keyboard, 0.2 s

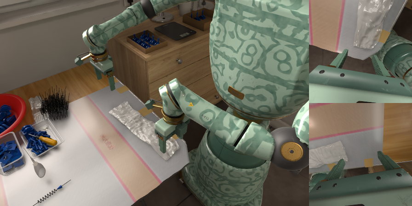R -231 561 759, 0 100 1, -66 0 75, 99. L 42 585 443, -1 100 1, 73 0 68, 73. Camera 1368, -2 67 74, 100 3 0

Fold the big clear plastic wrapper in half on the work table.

L> d16 r20 s20 z19
